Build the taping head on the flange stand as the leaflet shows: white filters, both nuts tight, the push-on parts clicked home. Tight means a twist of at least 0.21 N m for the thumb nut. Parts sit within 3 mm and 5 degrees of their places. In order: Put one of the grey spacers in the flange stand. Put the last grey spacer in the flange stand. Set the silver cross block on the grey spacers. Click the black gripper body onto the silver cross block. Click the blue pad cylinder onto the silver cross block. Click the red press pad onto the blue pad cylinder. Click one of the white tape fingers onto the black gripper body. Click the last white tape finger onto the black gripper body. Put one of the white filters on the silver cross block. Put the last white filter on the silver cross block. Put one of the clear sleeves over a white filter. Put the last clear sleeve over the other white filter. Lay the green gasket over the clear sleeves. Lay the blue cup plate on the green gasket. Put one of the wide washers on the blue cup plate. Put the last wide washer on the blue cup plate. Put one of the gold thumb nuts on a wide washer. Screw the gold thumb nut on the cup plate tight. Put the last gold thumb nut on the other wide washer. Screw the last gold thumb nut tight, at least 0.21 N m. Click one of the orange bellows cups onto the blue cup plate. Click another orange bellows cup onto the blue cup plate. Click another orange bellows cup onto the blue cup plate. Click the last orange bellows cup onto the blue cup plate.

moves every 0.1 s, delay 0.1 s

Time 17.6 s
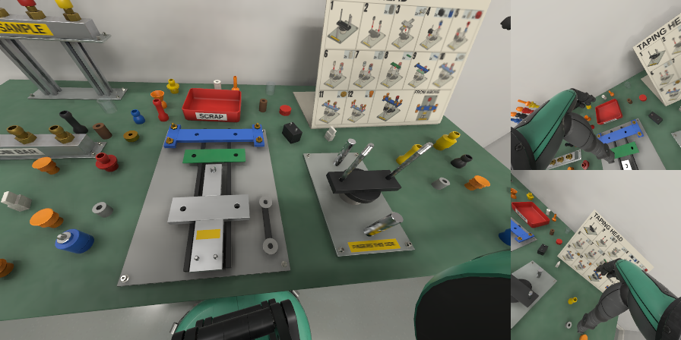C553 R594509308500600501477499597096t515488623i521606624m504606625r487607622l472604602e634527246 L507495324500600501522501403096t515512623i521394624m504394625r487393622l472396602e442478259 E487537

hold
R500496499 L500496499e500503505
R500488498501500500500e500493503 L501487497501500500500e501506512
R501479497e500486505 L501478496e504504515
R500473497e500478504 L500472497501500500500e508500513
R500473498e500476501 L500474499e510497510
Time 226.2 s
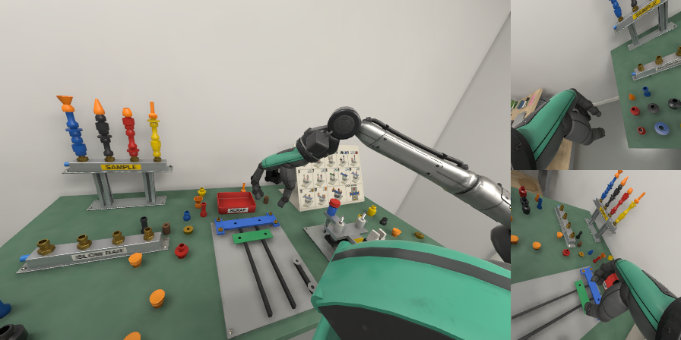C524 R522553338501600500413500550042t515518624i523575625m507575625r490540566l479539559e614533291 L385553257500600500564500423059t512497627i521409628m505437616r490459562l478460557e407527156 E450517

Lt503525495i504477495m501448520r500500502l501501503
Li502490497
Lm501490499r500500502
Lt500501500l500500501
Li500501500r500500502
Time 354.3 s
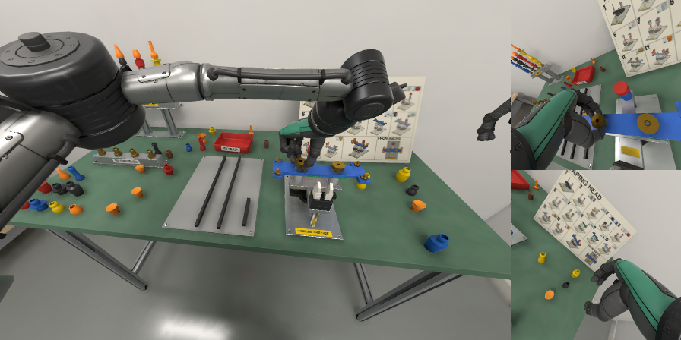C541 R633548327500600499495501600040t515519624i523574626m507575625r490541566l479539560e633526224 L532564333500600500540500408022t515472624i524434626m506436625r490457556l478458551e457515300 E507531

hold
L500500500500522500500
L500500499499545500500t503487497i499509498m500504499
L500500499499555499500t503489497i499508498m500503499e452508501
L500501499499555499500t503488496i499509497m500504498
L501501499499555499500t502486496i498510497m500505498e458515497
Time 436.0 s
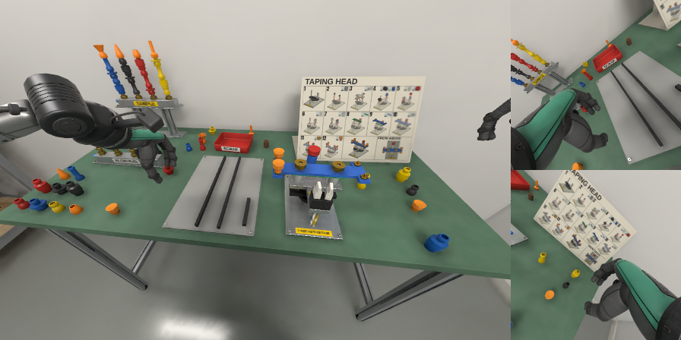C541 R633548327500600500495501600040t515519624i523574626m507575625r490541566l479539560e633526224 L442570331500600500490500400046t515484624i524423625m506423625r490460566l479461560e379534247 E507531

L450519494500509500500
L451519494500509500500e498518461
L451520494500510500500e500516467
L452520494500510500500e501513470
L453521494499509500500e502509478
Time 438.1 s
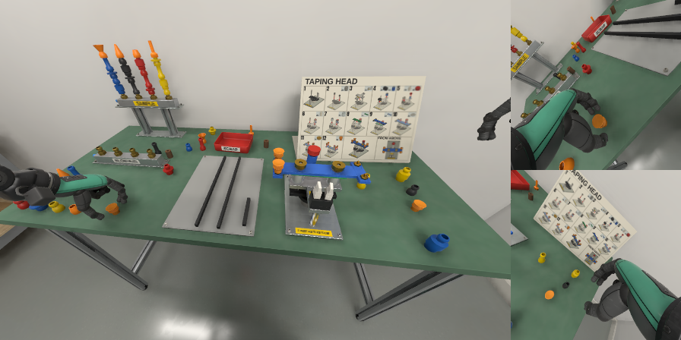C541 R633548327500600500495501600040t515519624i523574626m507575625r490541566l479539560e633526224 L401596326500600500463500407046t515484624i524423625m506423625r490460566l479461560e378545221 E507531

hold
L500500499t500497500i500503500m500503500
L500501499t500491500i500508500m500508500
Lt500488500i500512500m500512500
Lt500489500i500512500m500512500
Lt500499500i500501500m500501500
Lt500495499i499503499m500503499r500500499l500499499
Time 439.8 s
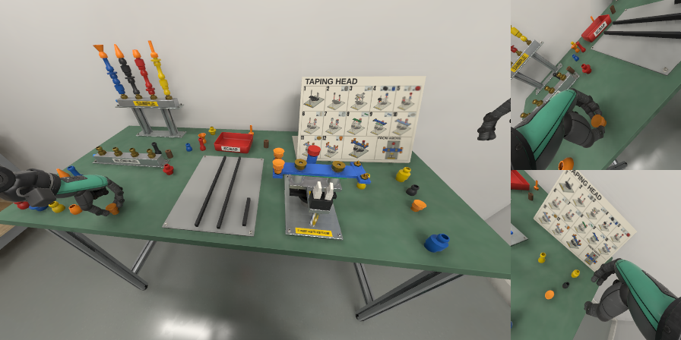C541 R633548327500600499495501600040t515519624i523574626m507575625r490541566l479539560e633526224 L401597326500600500463499407017t515469623i523437624m506437625r490460558l479460553e378545221 E507531

L506477500e500503500
L519468500m500504499r499499499l500499499e499498504
L533467499e498496508
L542466500e498495512
L547471500500500500500t500492498i500505499r500498499e498494518
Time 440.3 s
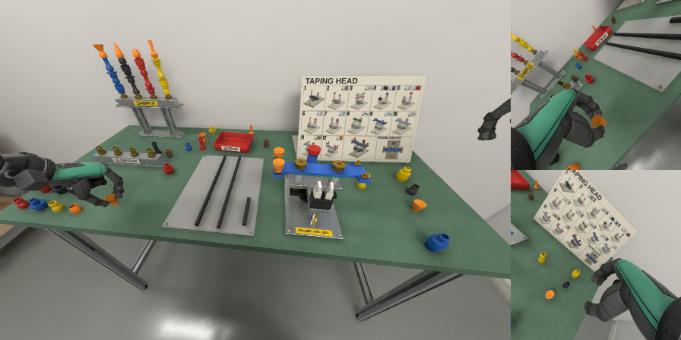C541 R633548327500600499495501600040t515519624i523574626m507575625r490541566l479539560e633526224 L413581325500600500463500407017t515469624i523437624m506437625r490458556l478458551e378544223 E507531

L549474500
L550477499
L551478499
L552479499
L553480499
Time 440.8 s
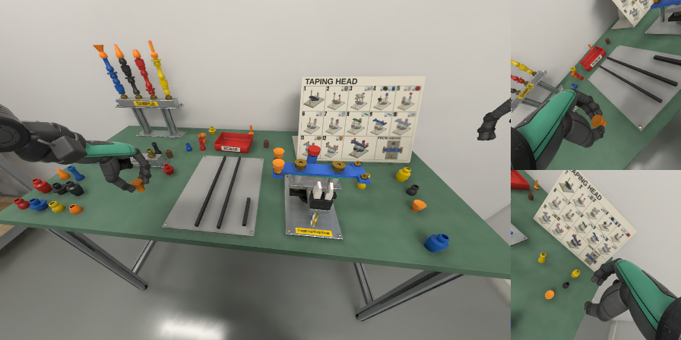C541 R633548327500600499495501600040t515519624i523574626m507575625r490541566l479539560e633526224 L437570325500600500463500407016t515469624i524438625m506437625r490457556l478458551e378538238 E507531

L553481499
L552481500
L553482500t501491498m500505498e516476542
L553483499e520473543
L553483499501499500500e525471542
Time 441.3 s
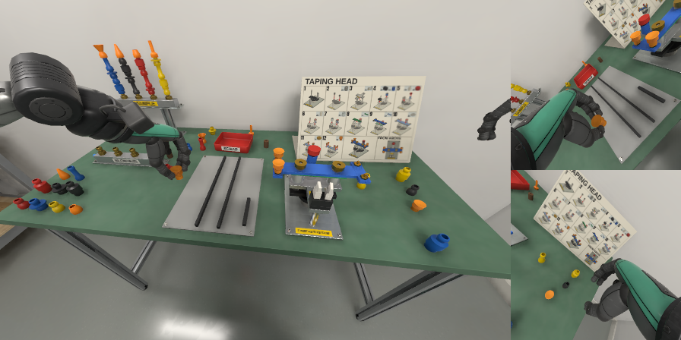C541 R633548327501600499495501600040t515519624i523574626m507575625r490541566l479539560e633526224 L468559325500600499463499407016t515469624i524438625m506438625r490457556l478458551e385526261 E507531

L553484499
L554484500
L554485499
L554486499
L554487499e543477528
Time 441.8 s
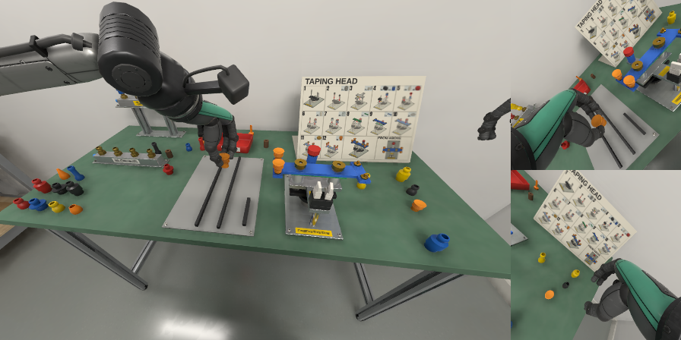C541 R633548327501600499495501600040t515519624i523574626m507575625r490541566l479539560e633526224 L493552324499600500464499407016t515469624i524438625m506438625r490457556l478458551e404512282 E507531

L554487499e546478524
L554488499e548480520
L555489499e549484517
L555490499e552487514
L555492499e552491511
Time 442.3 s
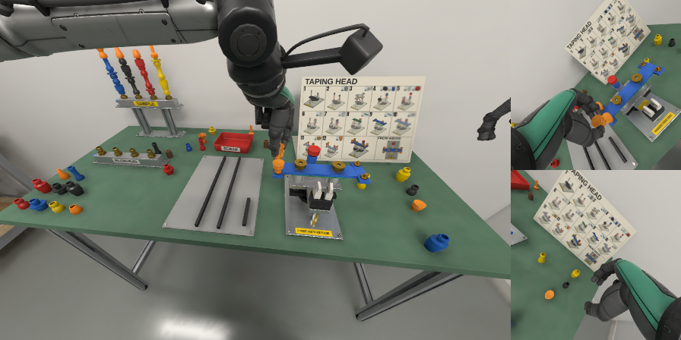C541 R633548327501600499495501600040t515519624i523574626m507575625r490541566l479539560e633526224 L522546324499600499464499407016t515468624i524438625m506438625r490457556l478458551e431503292 E507531

L555494499e552493507
L555496499e553495503
L555499499e554498500
L555503499e553503498
L551512499
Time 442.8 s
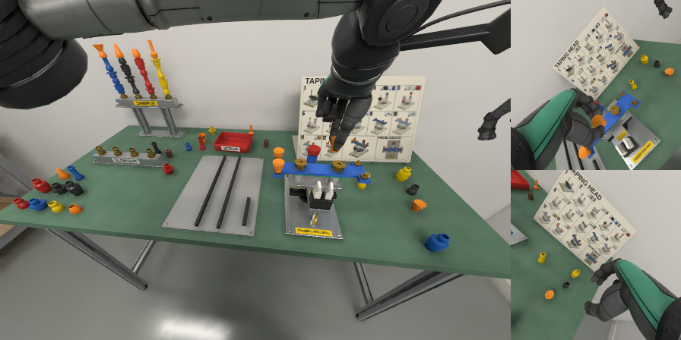C541 R633548327500600500495500600040t515519624i523574626m507575625r490541566l479539560e633526224 L554545323499600499464499407016t515468624i524438625m506438625r490457556l478458551e460501294 E507531

L543520500e541521501
L527524501e525521503
L513523501e511515503
L503514501
hold
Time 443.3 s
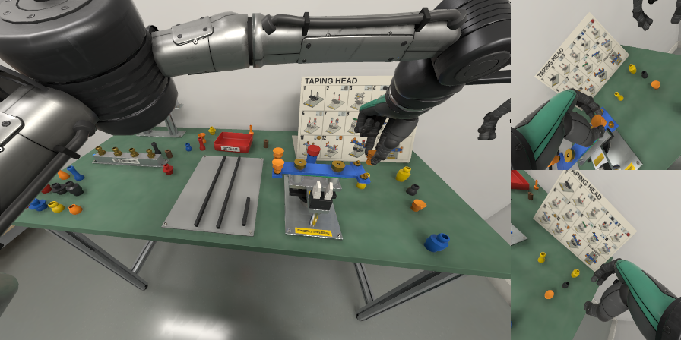C541 R633548327500600499495501600040t515519624i523574626m507575625r490541566l479539560e633526224 L568554323499600500464499407016t515468624i524438625m506438625r490457556l478458551e473508294 E507531

hold
hold
L500500500500500499500
hold
L500501500
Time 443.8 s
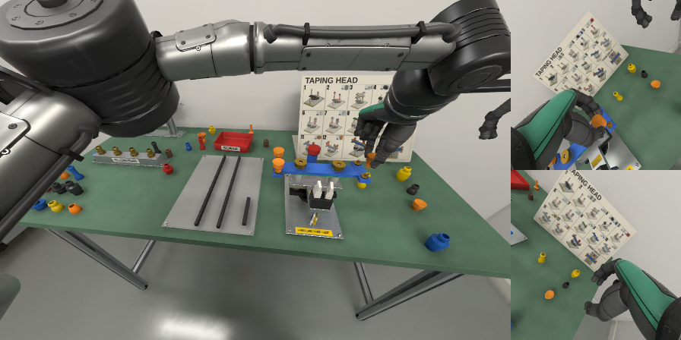C541 R633548327500600499495501600040t515519624i523574626m507575625r490541566l479539560e633526224 L568554323500600500464500407018t515470624i524437625m506437625r490457556l478458551e472508294 E507531

L500503500
L500505500
L500505500e501507503
L499505500t501489497i498506499e500509504
L499505500e499509504
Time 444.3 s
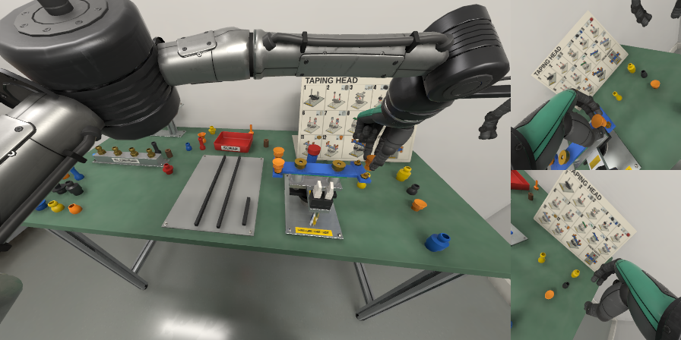C541 R633548327500600500495500600040t515519624i523574626m507575625r490541566l479539560e633526224 L568557323500600500464500407018t515470624i524437625m506437625r490457556l478458551e472511296 E507531

L499506500e500509504
L500505500
L500506500
L500505500
L500505500
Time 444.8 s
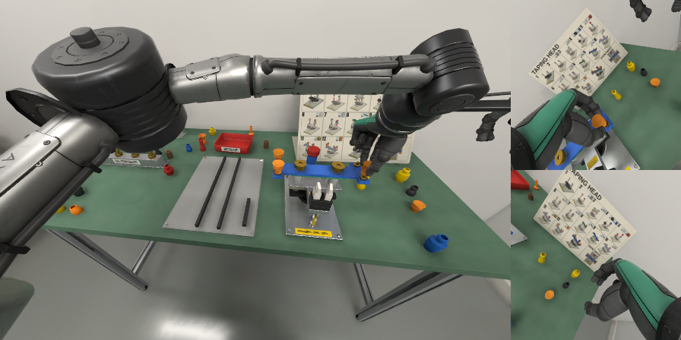C541 R633549327500600499495501600040t515519624i523574626m507575625r490541566l479539560e633526224 L568561324500600500464500407018t515470624i524436626m506437625r490457556l478458551e472514297 E507531

L500505500
L500506499
L499506500
L500500500
L500499500
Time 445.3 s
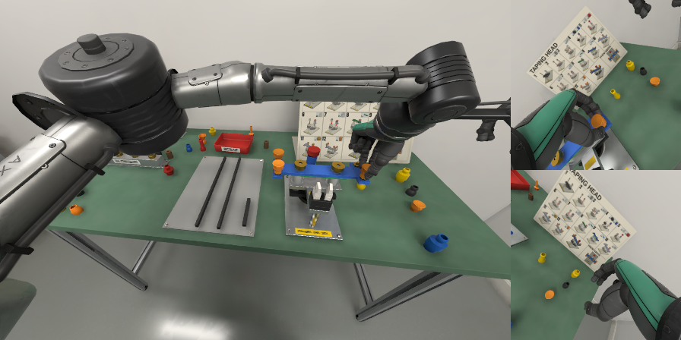C541 R633548328500600500495500600040t515519624i523574626m507575625r490541566l479539560e633526224 L568562324501600500464500407018t515470624i524436625m506437625r490457556l478458551e472515297 E507531

hold
hold
hold
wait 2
L499501500t501480493i498512496m500509497r500501501l500500501
Lt503467486i497518493m500515493
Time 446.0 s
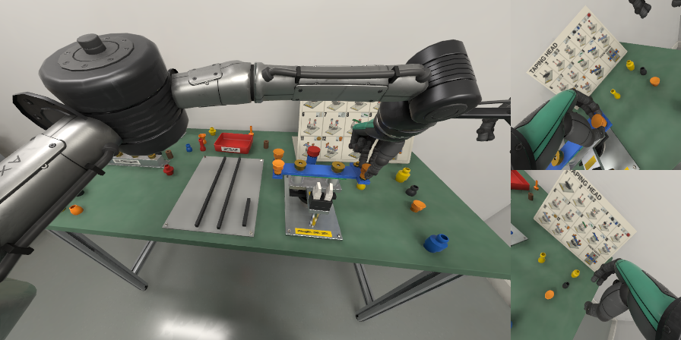C541 R633548327500600500495500600040t515519624i523574626m507575625r490541566l479539560e633526224 L568562324500600500464500407017t515470624i523437625m506438625r490457556l478458551e472515297 E507531

L500503500t504462482i497521492m500517492
L500503500m500518492
L500504500i497521492m499517492r500499499l500500499
hold
hold
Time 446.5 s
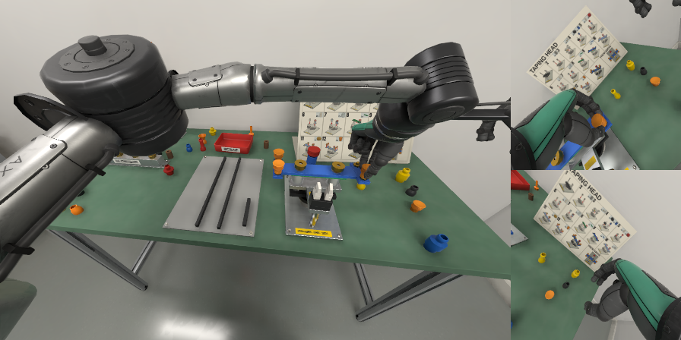C541 R633548328500600500495500600040t515519624i523574626m507575625r490541566l479539560e633526224 L568562324501600500464500407016t515469624i524437625m506438625r490457556l478458551e472516298 E507531

L500504500
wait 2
L500505500
L500506500
L499507500
L499509500
L500510500
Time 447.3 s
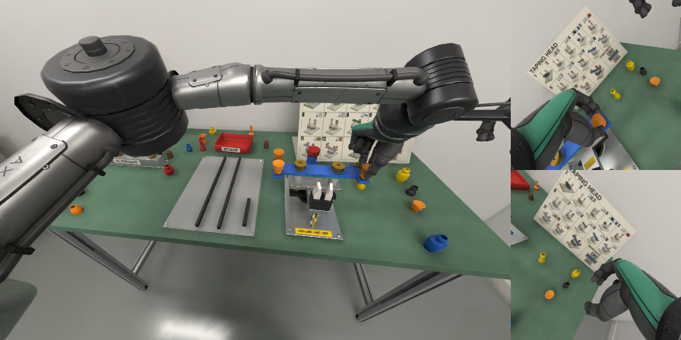C541 R633548328500600500495500600040t515519624i523574626m507575625r490541566l479539560e633526224 L568563324501600500464501407016t515468624i524437625m506438624r490457556l478458551e472516298 E507531

L500511500
hold
hold
L500506501
L500502501
L500500500
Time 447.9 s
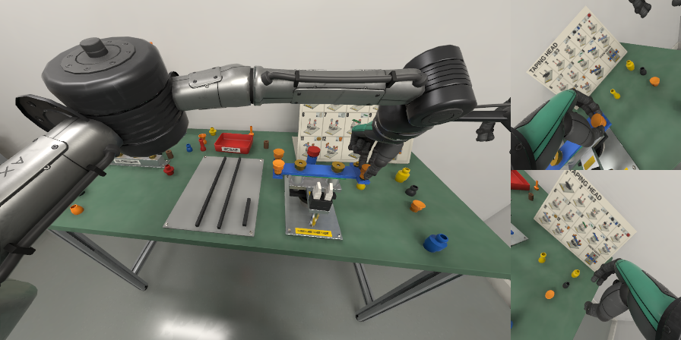C541 R633548327500600500495500600040t515519624i523574626m507575625r490541566l479539560e633526224 L568563324501600500464500407016t515469624i524437625m506438624r490457556l478458551e472516298 E507531

L500498500
hold
L499498500
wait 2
L500499500t502480493i499510497m500509496
Lt500499500i500500501m500501500
L501499500t500501500i500499500m500499500
Lt500501500i499498500m500498500
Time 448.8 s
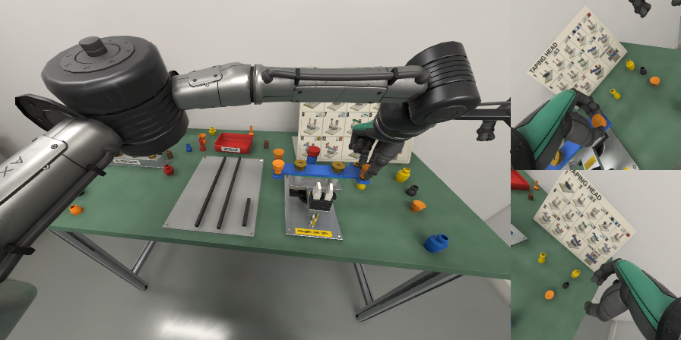C541 R633548327500600500495500600040t515519624i523574626m507575625r490541566l479539560e633526224 L568562324500600500464500407021t515472624i524435626m506436625r490457556l478458551e472516297 E507531

Lt500501499i499498499m500498499
Lt500501500i500497500m500497500
Lt500507500i500493500m500492500r500502503l501501503
Lt500507500i500495500r500503504
Lt500505500m500496501r500502506l501502506
